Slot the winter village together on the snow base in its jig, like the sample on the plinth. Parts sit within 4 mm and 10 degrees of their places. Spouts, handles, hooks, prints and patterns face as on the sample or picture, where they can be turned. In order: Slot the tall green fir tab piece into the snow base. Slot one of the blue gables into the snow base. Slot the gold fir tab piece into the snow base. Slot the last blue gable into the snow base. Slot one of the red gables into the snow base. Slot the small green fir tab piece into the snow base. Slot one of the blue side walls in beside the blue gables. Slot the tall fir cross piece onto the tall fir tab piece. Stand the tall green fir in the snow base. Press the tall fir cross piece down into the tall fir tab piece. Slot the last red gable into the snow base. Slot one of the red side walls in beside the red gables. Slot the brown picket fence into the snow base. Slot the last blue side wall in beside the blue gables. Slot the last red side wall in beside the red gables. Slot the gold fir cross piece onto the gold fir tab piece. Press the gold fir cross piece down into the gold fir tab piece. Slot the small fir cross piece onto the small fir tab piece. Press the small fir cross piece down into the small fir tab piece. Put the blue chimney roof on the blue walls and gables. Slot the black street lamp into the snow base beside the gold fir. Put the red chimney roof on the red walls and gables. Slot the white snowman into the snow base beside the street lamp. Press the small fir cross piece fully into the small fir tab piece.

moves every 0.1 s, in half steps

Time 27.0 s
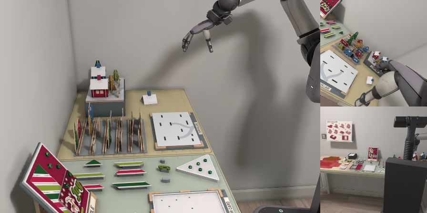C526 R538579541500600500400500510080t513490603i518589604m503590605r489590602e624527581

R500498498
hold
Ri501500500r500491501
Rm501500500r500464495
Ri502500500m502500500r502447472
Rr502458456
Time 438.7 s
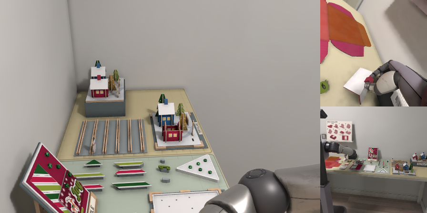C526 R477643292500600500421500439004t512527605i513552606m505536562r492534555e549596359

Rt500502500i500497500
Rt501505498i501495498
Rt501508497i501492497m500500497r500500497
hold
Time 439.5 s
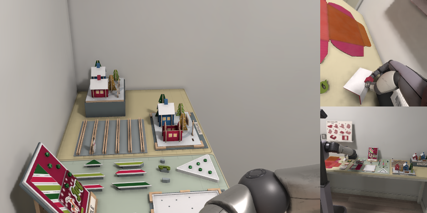C526 R477643292500600500421500439002t512529605i513551606m505537557r492534551e549596359

Rt501508497m500500497r500500498
hold
hold
R501484497t501508498m500501499r500501499
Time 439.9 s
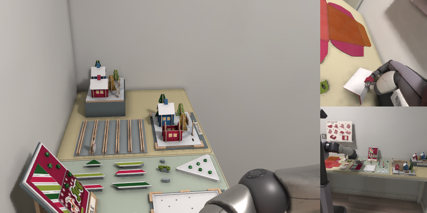C526 R477643292500600500421500439002t512529604i513551606m506537555r492534549e549596359

R501470497
R501446497
R502428499
R504404498e488468508
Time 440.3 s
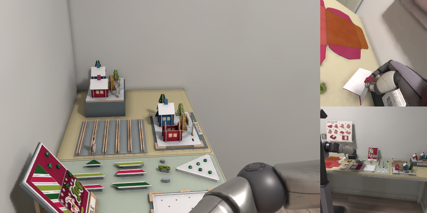C526 R477635292500600500421500439003t512529605i513551606m506538554r492535549e548593360

R504388498e487462506
R504372498e484454503
R502362499e482446499
R504356498e480440496
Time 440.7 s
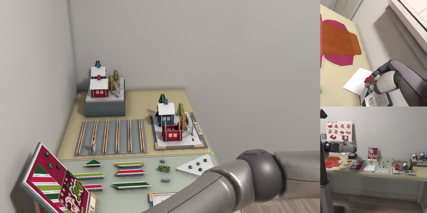C526 R477616292499600500421500439003t512529605i513551606m506538554r492535549e546587361

R503356497e481438491
R503356497e480436485
R503360497e483436483
R504368498e484436481
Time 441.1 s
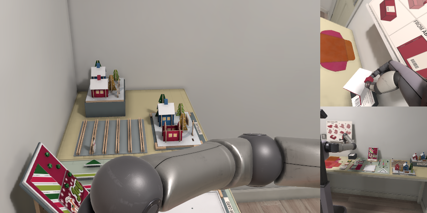C526 R477594292500600500421500439003t512529605i513551606m506538554r492535549e543577359

R504384498e486440480
R504418498e490456483
R504452498
hold
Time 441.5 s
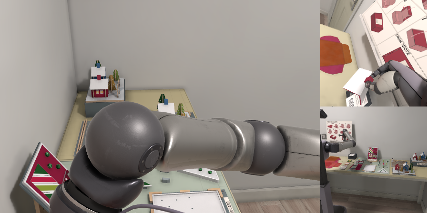C526 R477582292500600500421500439003t512529605i513551606m506538554r492535549e541570357

hold
hold
hold
B500498500
B499493500
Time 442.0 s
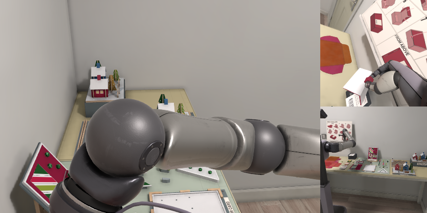C526 R477581292500600500421500439003t512529605i513551606m506538554r492535549e541569357

B499486500
B498479501
B498472501
B497464501
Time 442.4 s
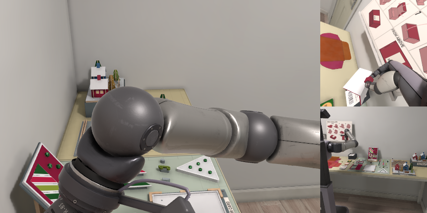C526 R477581301500600500421500439003t512529605i513551606m506538554r492535549e541569365

B497458500
B497452501
B496447501
B496442501
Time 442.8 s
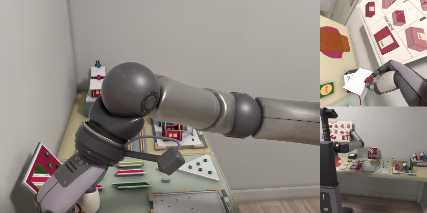C526 R476582322500600500421500439003t512529605i513551606m506538554r492535549e540569384

B495437501
R503498501 B495433502
B495431502
B495429501
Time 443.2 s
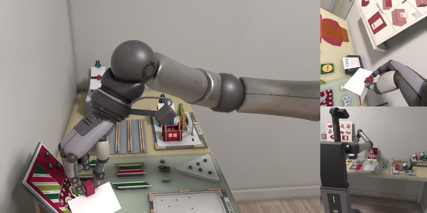C526 R475581350500600500421500438003t512529605i513551606m506538554r492535549e538569411

B495427501
Rt502508498r500501499 B494426502
B494426502
B494426501
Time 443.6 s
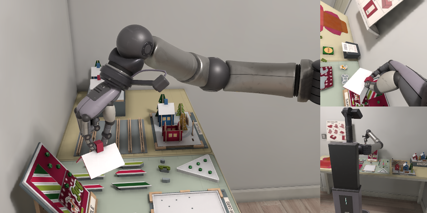C526 R473581381500600500422500438003t513529605i513551606m506538554r492536548e536569442

B495427501
B495430501
B495433502
B495437502
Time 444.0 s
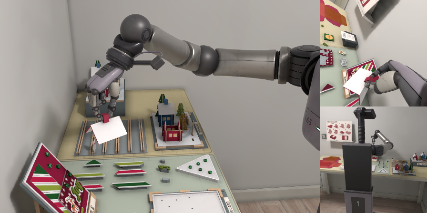C526 R471582410500600500422500438003t513529605i513551606m506538554r492536548e534569472

B496441501
B496445501
B497450501
B497457501
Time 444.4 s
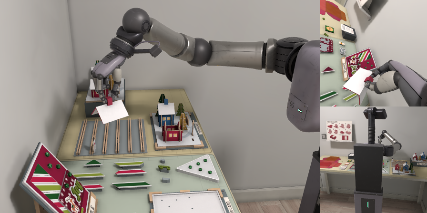C526 R470581432500600500422500437003t513529605i513551606m506538554r492536548e533569495

B497464500
B497470501
B498477501
B499484500
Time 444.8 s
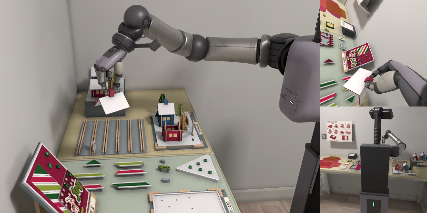C526 R469581444500600500422500437003t513529605i513551606m506538554r492536548e532569508

B500491500
hold
hold
hold
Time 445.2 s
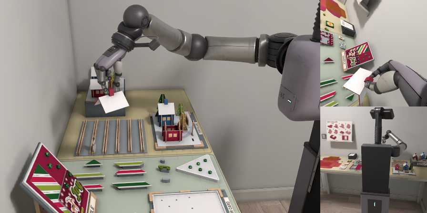C526 R469582444500600500422500437003t513529605i513551606m506538554r492536548e531569510

hold
hold
hold
hold
hold
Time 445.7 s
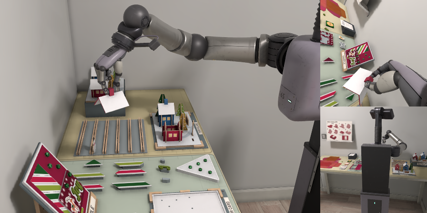C526 R469582445500600500422500437003t513529605i513551606m506538554r492536548e531569510

R514508511500504500500
R525518526500508500500
R540532546500514500500
R552542560500518500500
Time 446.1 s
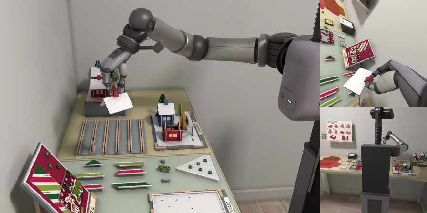C526 R473585449499600500419500441003t513529605i513551606m506538554r492536548e533571515

R563552575500522500500e546538591
R573560586500526500500e559538601
R579564592500528500500t500508498i502491497e572536606
R583566595502530499500e581522606
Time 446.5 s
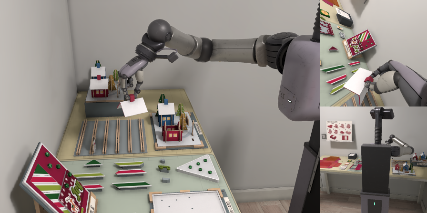C526 R483594463499600500412499453003t513528605i513550606m506538554r492536548e541577530

R584568597502530499500e593502608
R584570597502530499500e598488599
R584570597499530498500
R584570597499528498500
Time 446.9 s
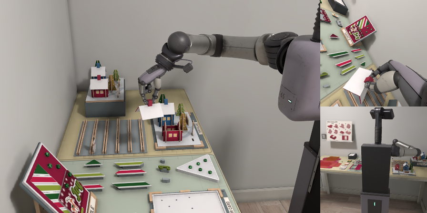C526 R496605478499600500405499468003t513528605i514550606m506538554r492536548e556577546

R581568596499528498500
R579564592502528499500
R572560584502526499500
R565556574502522499500
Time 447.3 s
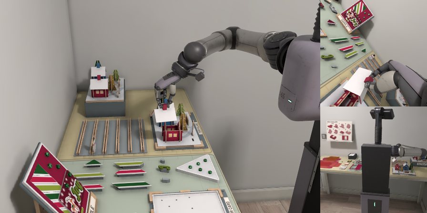C526 R508615493499600501402499482003t512528605i514550606m506538554r492536548e574571557

R552552558499518498500
R539550544499514498500
R523546527
R512538512
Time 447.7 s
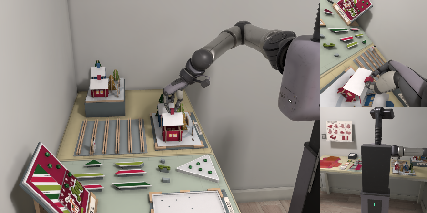C526 R514623500500600500401500489003t512528605i514550606m506538554r492536548e583567560

R504526505
R502514499
hold
Rt502509497
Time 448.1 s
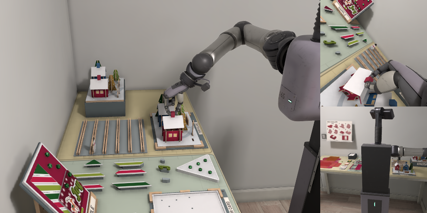C526 R514626500500600500401500489003t513528605i514550606m506538554r492536548e584567560

hold
hold
hold
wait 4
R497498497
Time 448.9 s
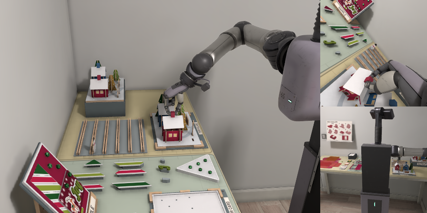C526 R514626500500600500401500489003t513528605i514550606m506538554r492536548e584567560

hold
hold
R499500498
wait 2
R501504497503504501500t502510497i501491497
